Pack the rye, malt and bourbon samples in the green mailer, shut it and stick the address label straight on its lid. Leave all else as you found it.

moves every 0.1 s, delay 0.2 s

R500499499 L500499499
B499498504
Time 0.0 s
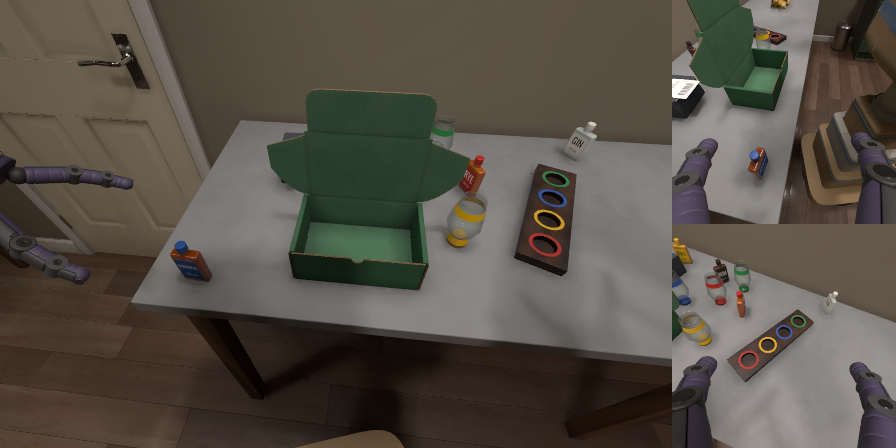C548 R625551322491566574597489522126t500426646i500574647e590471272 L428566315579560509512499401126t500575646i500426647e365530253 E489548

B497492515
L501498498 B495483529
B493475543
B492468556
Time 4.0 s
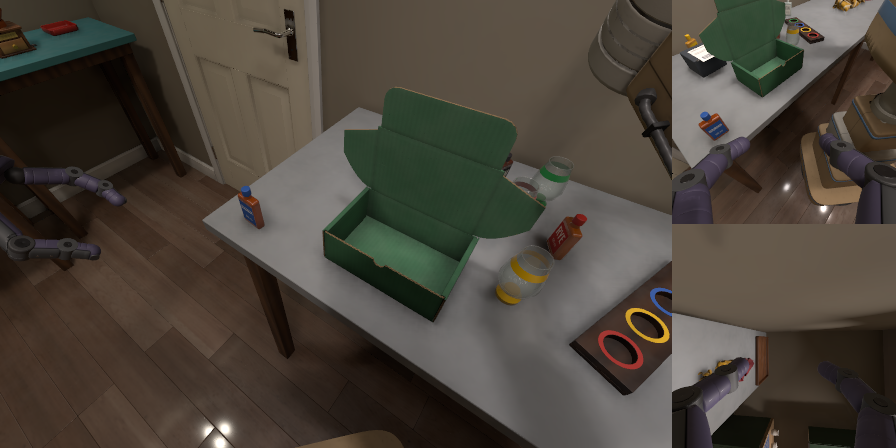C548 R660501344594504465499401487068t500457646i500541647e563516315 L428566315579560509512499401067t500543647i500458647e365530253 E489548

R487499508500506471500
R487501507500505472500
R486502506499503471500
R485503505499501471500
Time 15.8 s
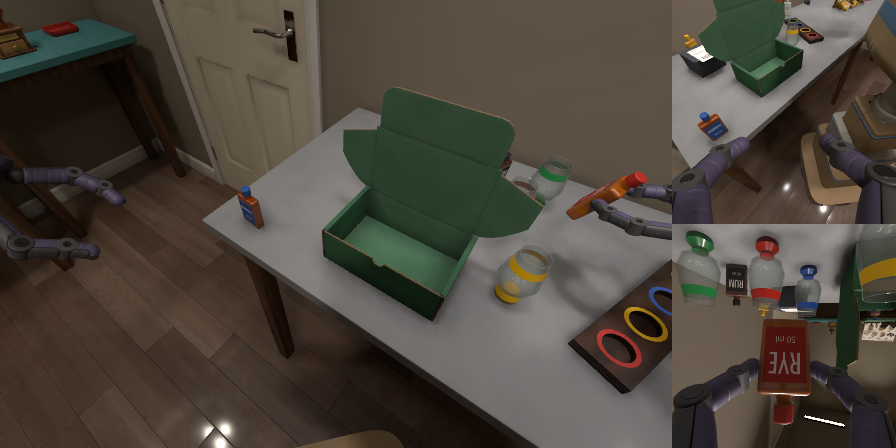C548 R599573332443523579419500441045t500470646i500531646e630564221 L428566315579560509512499401067t500542647i500458647e365530253 E489548

R500497498 L500497498
R500494498e499498501 L500494498e501498502
R499489499e499495502 L499489499e502496504
R499484499e499490503 L499485499e502491504
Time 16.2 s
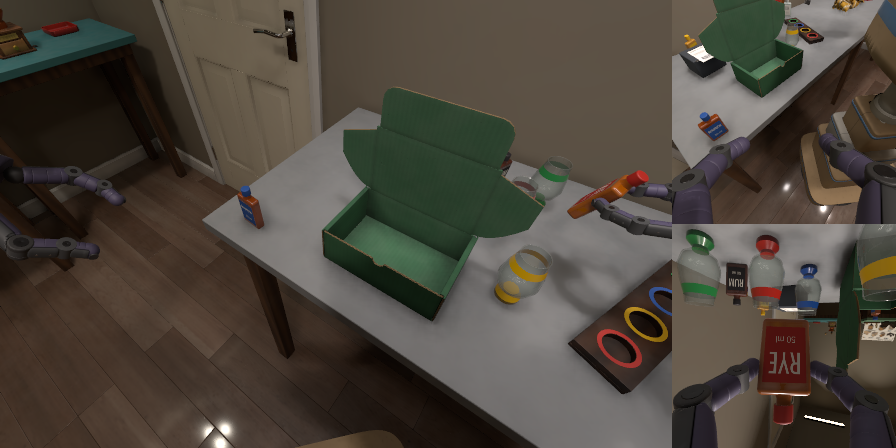C548 R599573332443522579419500441045t500470646i500531646e630564221 L428565315579560509512499401067t500542647i500458647e365530254 E489548

R499480499e499486503 L500480499e502486504
R500475499e499482503 L500475498e503482504
R500472499e500480503 L500472498e503480505
R500471499e500479503 L500472499e503479504
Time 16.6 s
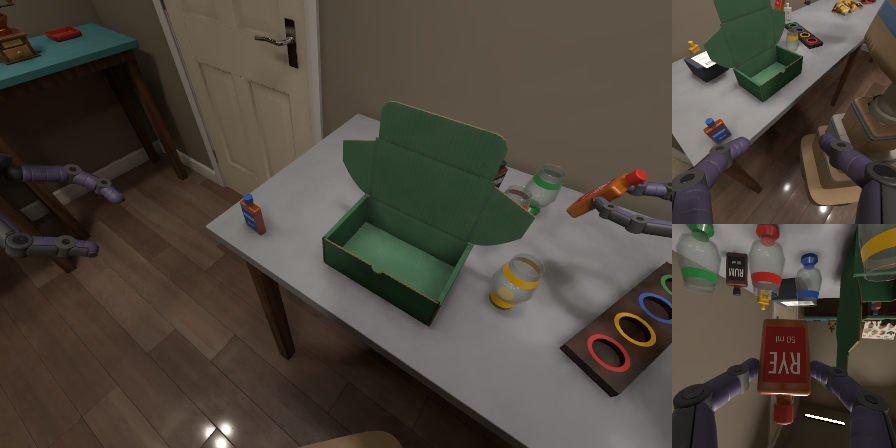C548 R599572333443522579419500441045t500470646i500531646e629566223 L428565315579560509512499401067t500542647i500458647e366532255 E489548

R499472498e500479502 L500474499e503479504
R499475499e500480502 L500477499e502480503
R500478499e500481502 L500479499e502481502
R500478499e500481502 L500478498e502481502
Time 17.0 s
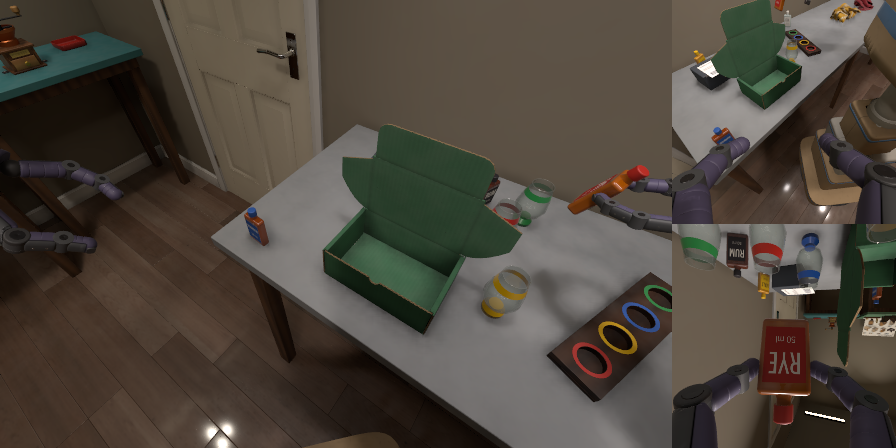C548 R599571333443522579419500441045t500470646i500531646e629567224 L428564316579560509512499401067t500542647i500458647e366533257 E489548

R500478498e500481501 L500478498e502481502
R499478498e500481501 L499479499e502481502
R500479499e500482502 L499480499e502482502
R500479499e500482502 L500480498e501482502
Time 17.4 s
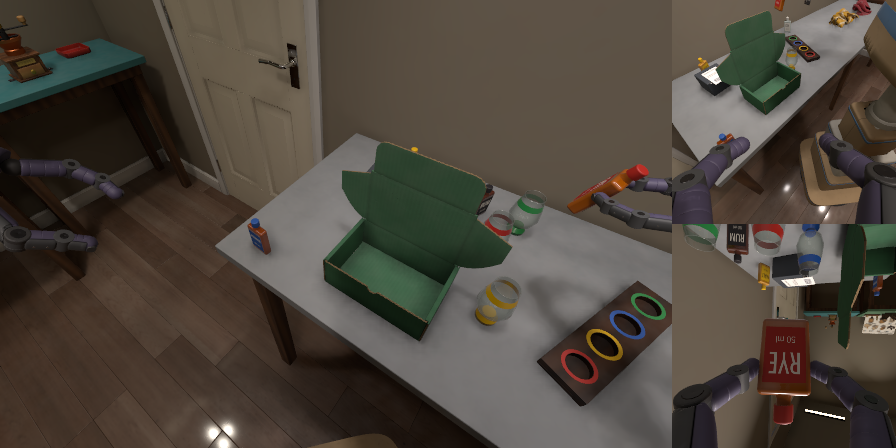C548 R599571334443523579419500441045t500470646i500531646e629568224 L428564316579560509512499401067t500542647i500458647e367534258 E489548

R500480499e499482502 L500480498e501481501
R499476498e500480502 L500476499e501478501
R499476498e500480502 L500477499e501478501
R499477499e500480502 L500477498e501479501
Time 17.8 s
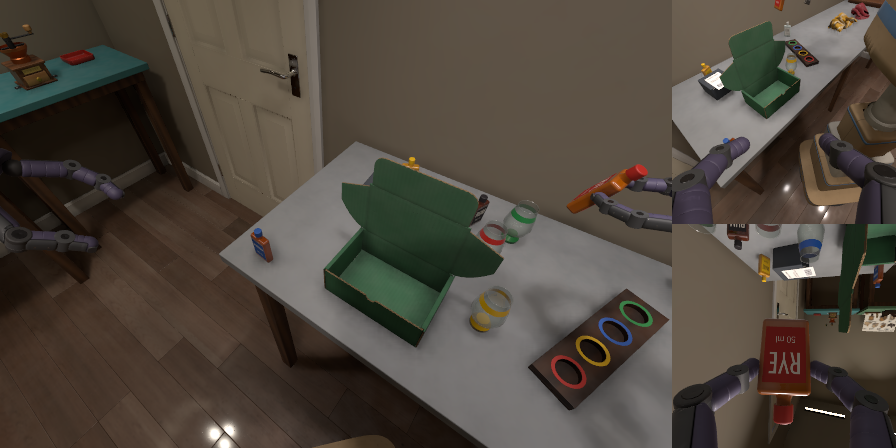C548 R599571334443522579419500441045t500470646i500531646e628569225 L428564317579560509512499401067t500542647i500458647e367534258 E489548

R500478499e500481502 L500478498e501479501
R500478499e500481502 L500479499e501479501
R500479498e499481502 L499479499e501479501
R500478498e499480502 L499478498e501479501
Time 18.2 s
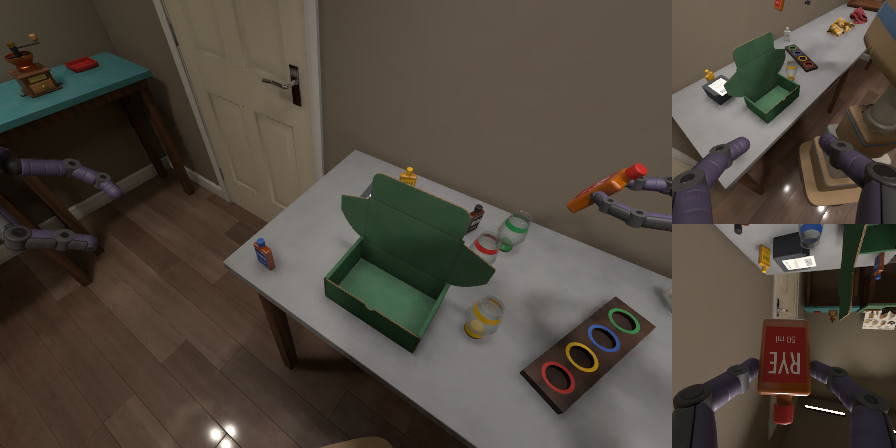C548 R599571334443523579419500441045t500470646i500531646e628570225 L428564317579560509512499401067t500542647i500458647e367535258 E489548

R499476499e500479502 L500476498e501477501
R499477499e500480502 L500478498e501478501
R499479499e499482502 L500480499e500479501
R500482498e498483501 L499483499e500481500
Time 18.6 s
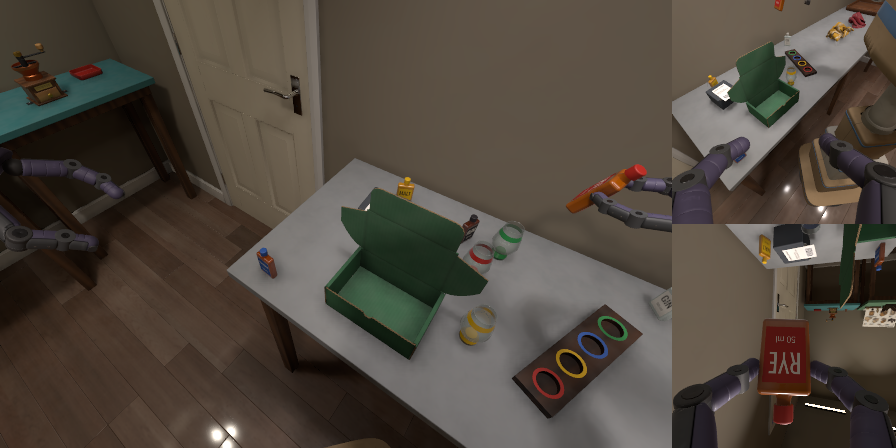C548 R599571334443523579419500441045t500470646i500531646e628571226 L428564317579560509512499401067t500542647i500458647e367535258 E489548

R500487498e498487501 L499487498e500486500
R500492498 Le499492500
L500497498
hold
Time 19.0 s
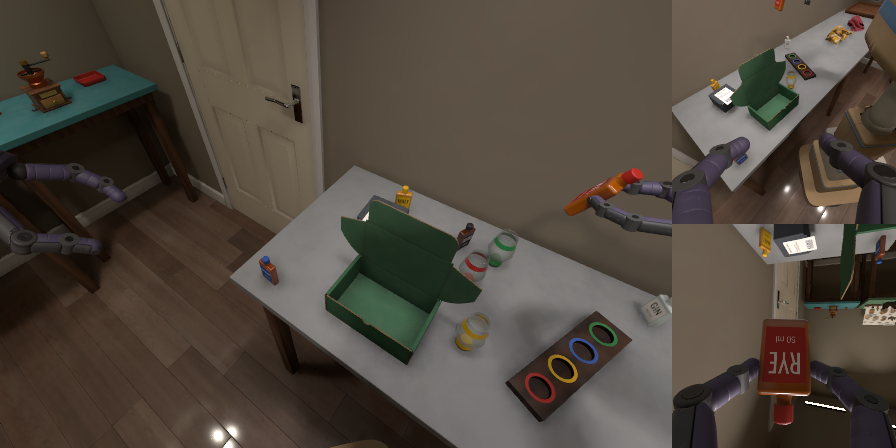C548 R599573334443522579419500441045t500470646i500531646e627572226 L428566317579560509512499401067t500542647i500458647e367535258 E489548

hold
R499498499
hold
R490505498499500500500
R475518497498500500500
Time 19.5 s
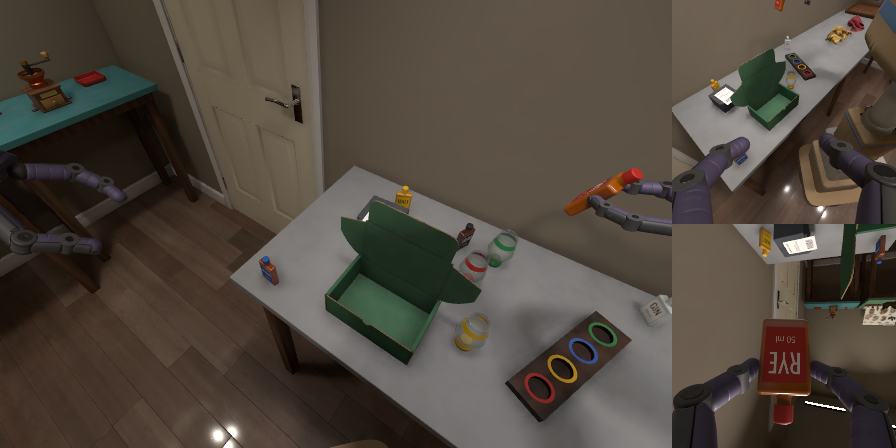C548 R599573334443523579419500441045t500470646i500531646e627572226 L428566317579560509512499401067t500542647i500458647e367535258 E489548

R464527495497500501500
R460531493495501502500
R459532490494501502500
R460532488493502502500
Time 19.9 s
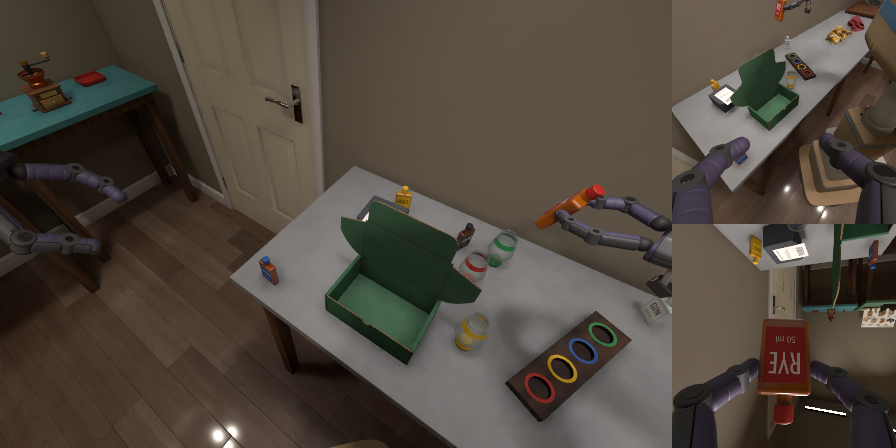C548 R588582333443525578419497442045t500470646i500531646e624576225 L428566317579560509512499401067t500542647i500458647e367535258 E489548

R462532487492502503500
R463531487490502503500
R463532488489503502500
R464533489488504502500
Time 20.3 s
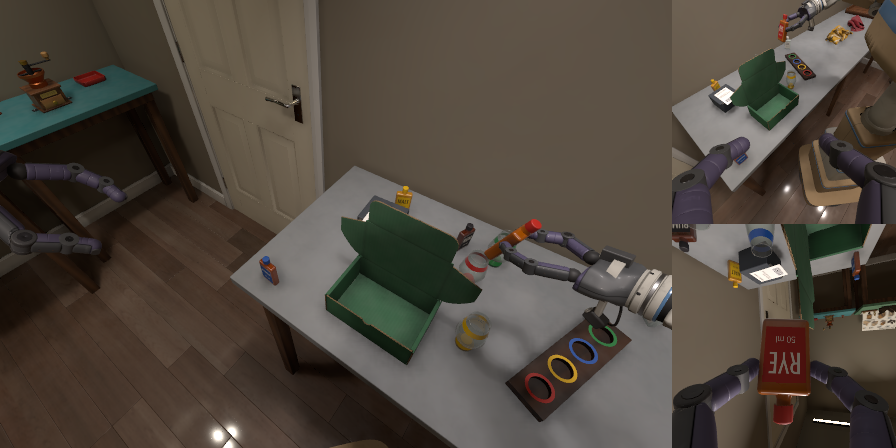C548 R572596329444531577417487445045t500470646i500531646e616583222 L428566317579560509512499401067t500542647i500458647e367535258 E489548

R463534492487505501500
R463533495486505499500
R462534499485507498500
R464534503484509498500e462527521
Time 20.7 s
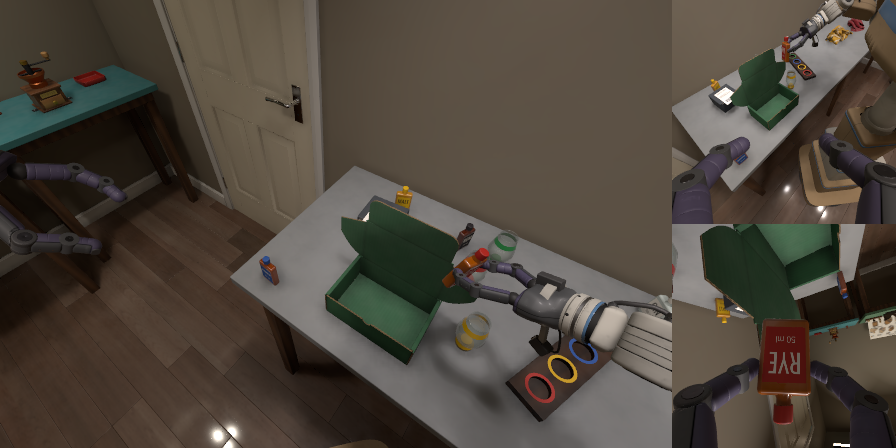C548 R556611326448543574414477454045t500470646i500531646e607591221 L428566317579560509512499401067t500542647i500458647e367535258 E489548

R465532507482511497500e456527528
R466529510481513495500
R469525512480515494500
R474520512480516494500
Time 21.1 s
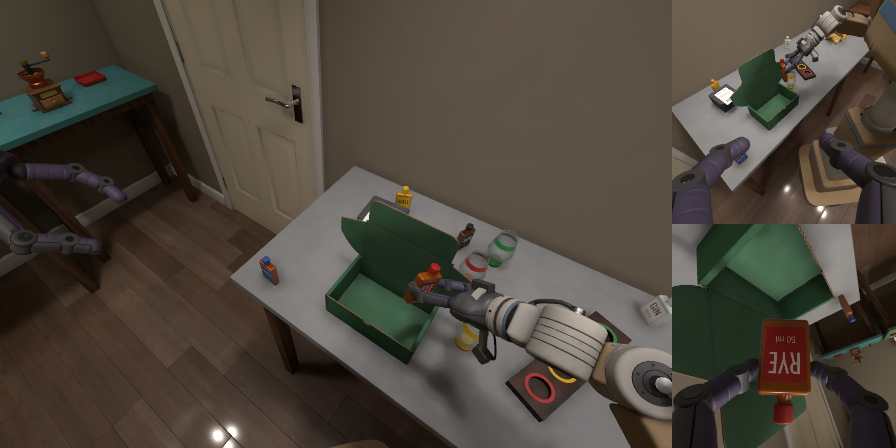C548 R539628329462564567407471476045t500470646i500531646e586605233 L428566317579560509512499401067t500542647i500458647e367535258 E489548

R478517511479517494500
R484514509480517494500
R487512510480517493500
R489511510480516492500
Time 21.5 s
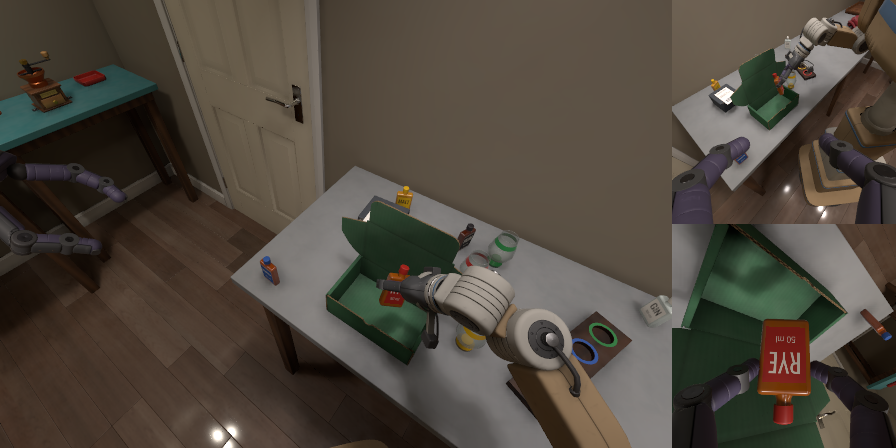C548 R530636334483584552403476507045t500470646i500531646e576608251 L428566317579560509512499401067t500542647i500458647e367535258 E489548

R490509508480514491500
R492509508479514490500
R495507505484510492500
R498502502492505495500
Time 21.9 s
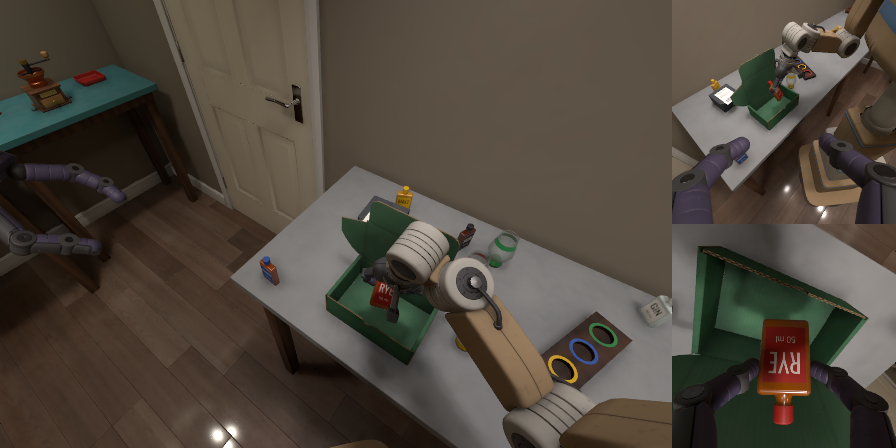C548 R527641337500595530405491530045t500470646i500531646e565606265 L428566316579560509512499401067t500542647i500458647e367535257 E489548

hold
hold
hold
hold
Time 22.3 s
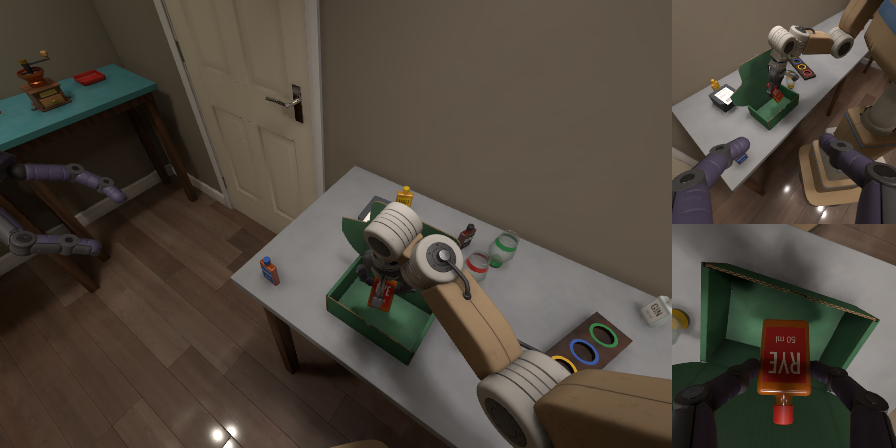C548 R526642338508598519407501537045t500470646i500531646e558602273 L428566316579560509512499401067t500542647i500458647e367535257 E489548

hold
R503500500
hold
hold
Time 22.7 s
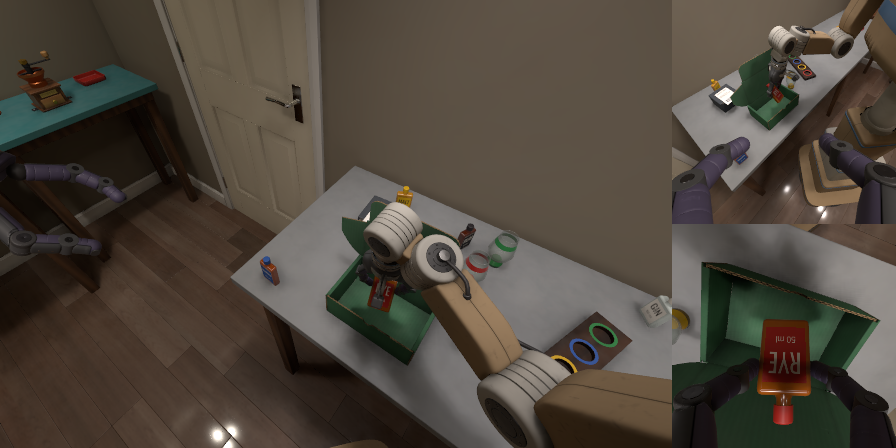C548 R526642338508598519407501537045t500470646i500531646e559602273 L428566316579560509512499401067t500542647i500458647e367535257 E489548

hold
hold
R502517498
R503536497500499501500
R503544497
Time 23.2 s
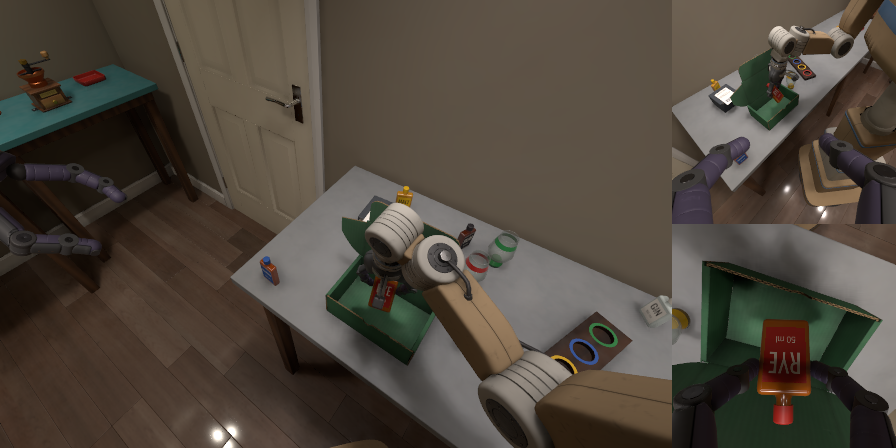C548 R526643338508598519407500537045t500470646i500531646e560603273 L428566316579560509512499401067t500542647i500458647e367535257 E489548

R502542497
R502536498
R502527499501500500500
R502518503503500500500
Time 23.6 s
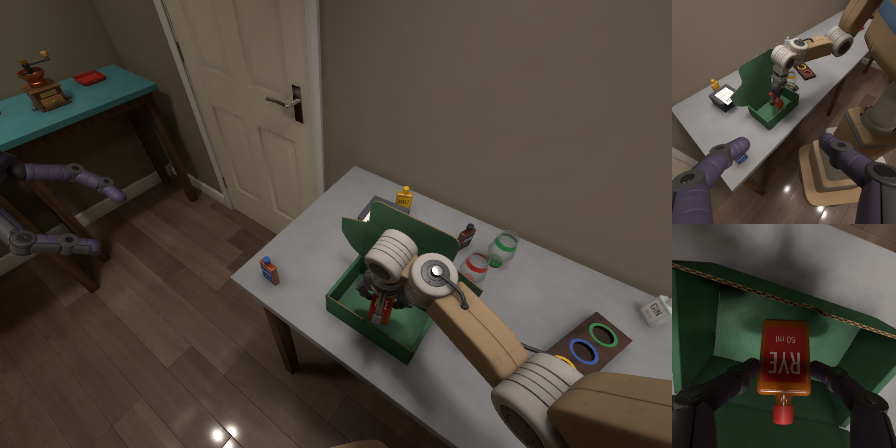C548 R527661337508598519407501536045t500470646i500531646e564603273 L428566316579560509512499401067t500542647i500458647e367535257 E489548

R503512506505500499500
R504511507507500498500
R504512506508500497500
R504513505508500497500
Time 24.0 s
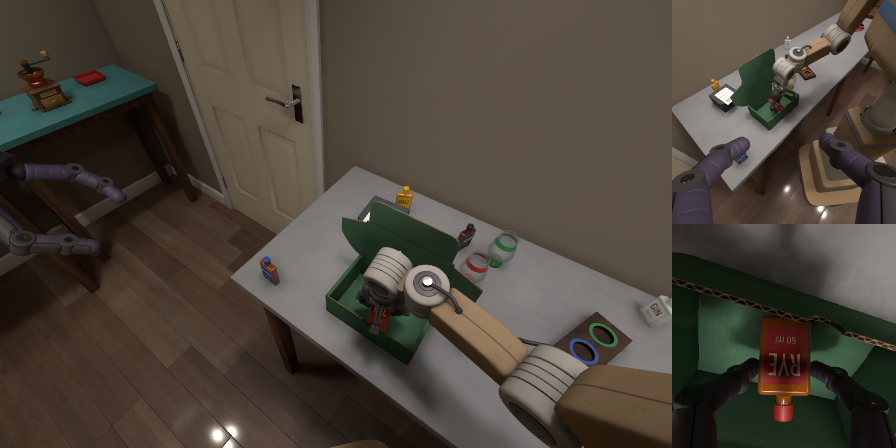C548 R527669339509597523407500536045t500470646i500531646e567602276 L428566316579560509512499401067t500542647i500458647e367535257 E489548

R503513503508500498500
R502507501505500499500
R502502500
hold
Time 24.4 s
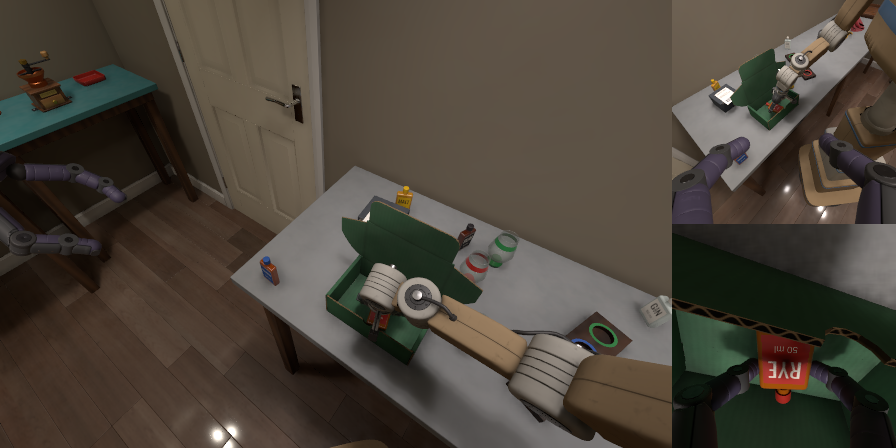C548 R528675342513593534407500536045t500470646i500531646e569601278 L428566316579560509512499401067t500542647i500458647e367535257 E489548

hold
Rt500509498i500485497
Rt500503499i500495499
Rt500499500i500501500
Rt500497500i500503500
Rt500495500i500505500
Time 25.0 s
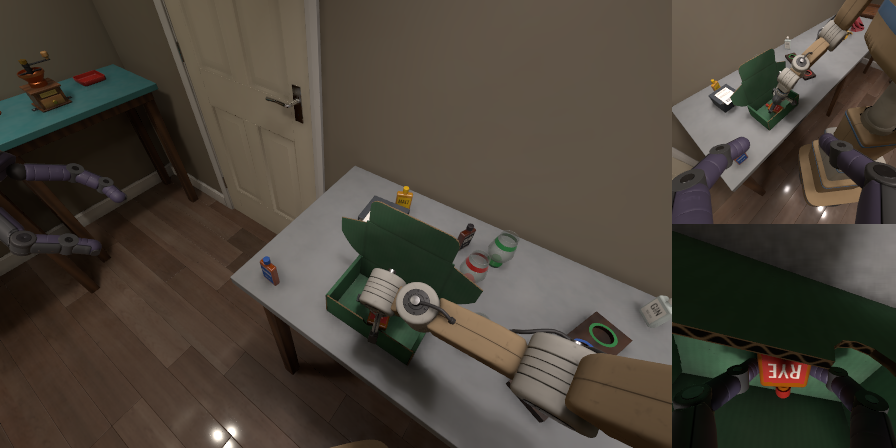C548 R528675342513593534407500536046t500469646i500531647e569601278 L428566316579560509512499401067t500542647i500458647e367535257 E489548

Rt500493500i500507500
Rt500495500i500505500
Ri500502500
R501497498
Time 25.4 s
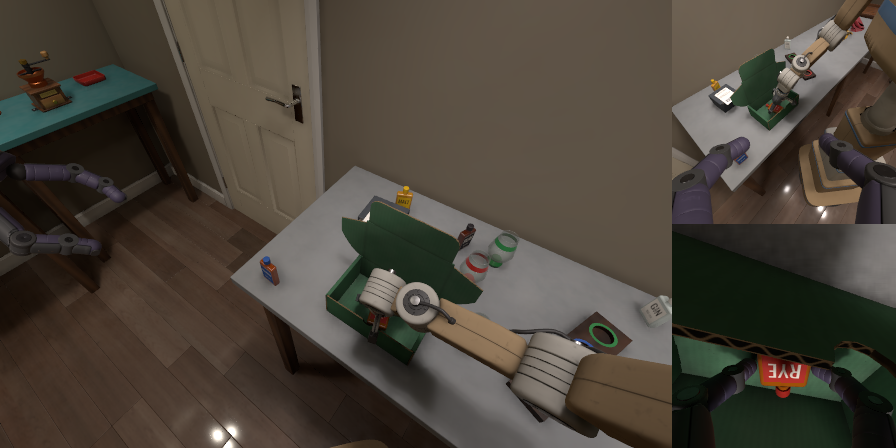C548 R528675342513593534407500536058t500463646i500537647e569601278 L428566316579560509512499401067t500542647i500458647e367535257 E489548

R500488495
R498477491
R496466487
R496459484501500500500
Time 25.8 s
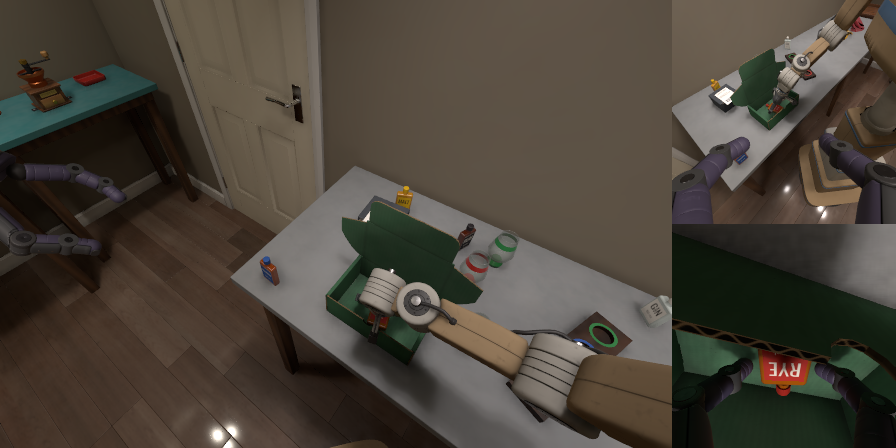C548 R528672341513593534407500536060t500461646i500538647e571601277 L428566316579560509512499401067t500542647i500458647e367535257 E489548

R500459481501498501500
R507462480502494503500
R520473479505487506500
R531481478509481509500
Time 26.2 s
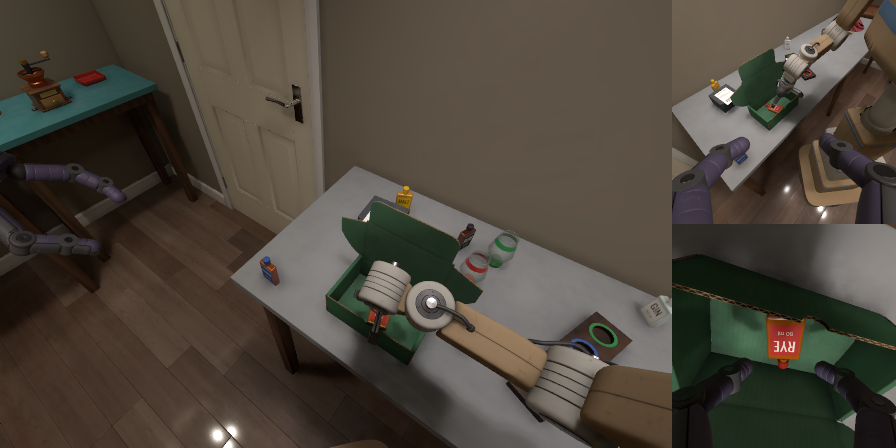C548 R527656334511593536406498534060t500461646i500538647e577603271 L428566316579560509512499401067t500542647i500458647e367535257 E489548

R538485477512478510500
R540484479514479509500
R542482480515479507500e536485434
R544480479516479505500e547471447
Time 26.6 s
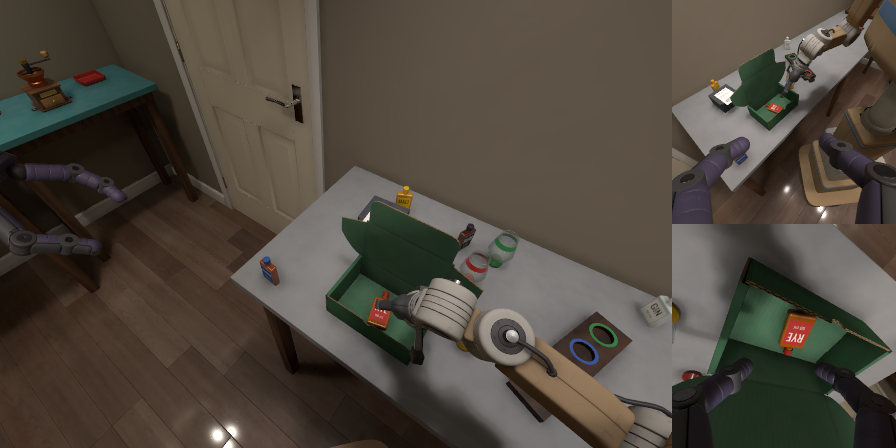C548 R538648325489587548402483507060t500461646i500538647e594603246 L428566316579560509512499401067t500542647i500458647e367535257 E489548

R544478479517479502500
R544477481518479500500
R547480482518480498500
R550484484517482497500
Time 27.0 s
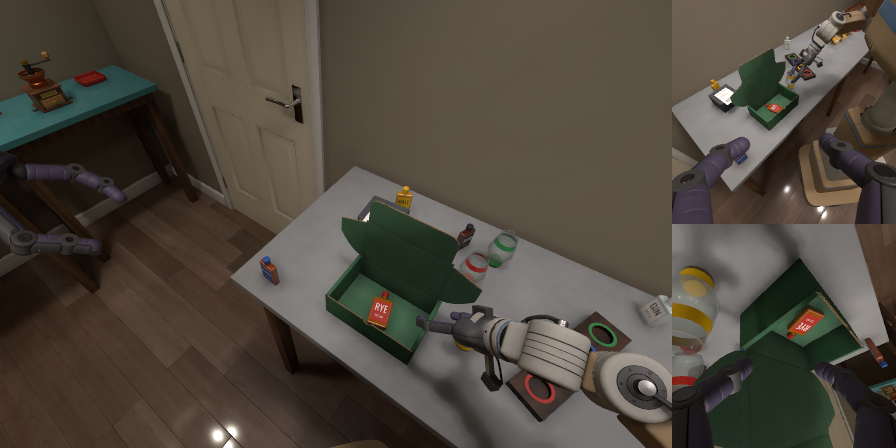C548 R555639318468573560406480473060t500461646i500538647e614588226 L428566317579560509512499401067t500542647i500458647e367535258 E489548

R552489490517483496500
R551492495516485495500
R534495498510491496500
R513498499504497498500
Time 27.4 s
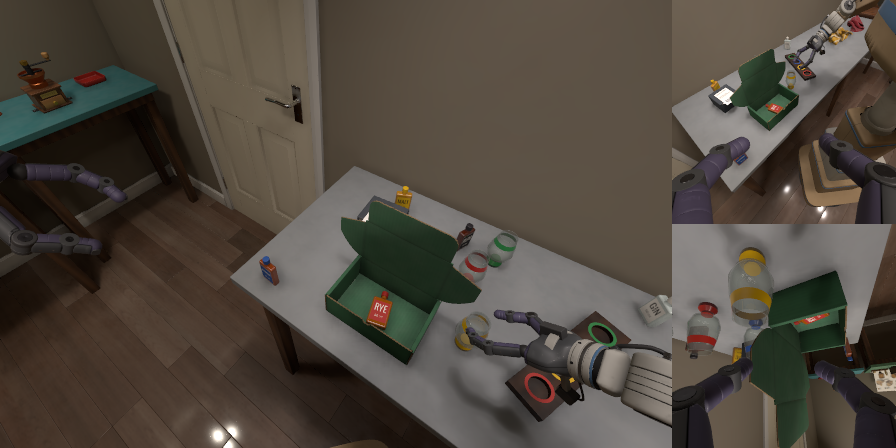C548 R575633313454560565416495446060t500461646i500538647e625569217 L428566317579560509512499401067t500542647i500458647e367535258 E489548

hold
hold
hold
hold
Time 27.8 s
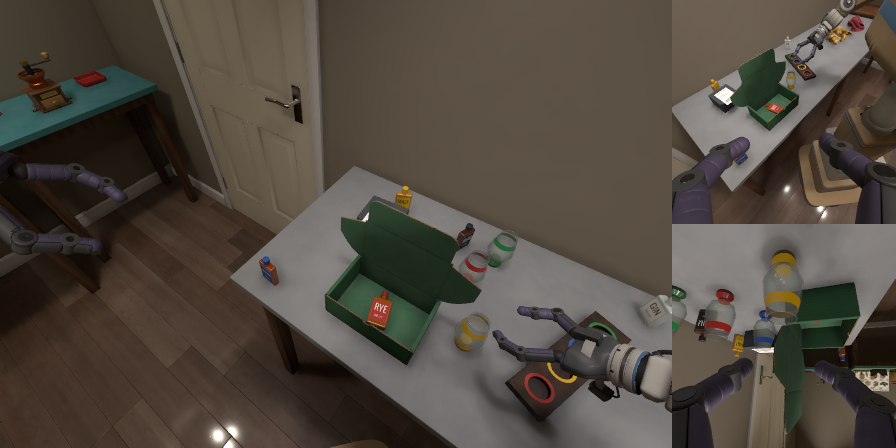C548 R580633312452558566419500441060t500461646i500538647e625568216 L428566317579560509512499401067t500542647i500458647e367535258 E489548

hold
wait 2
B500500499
R499498498 B501501494
B502502487
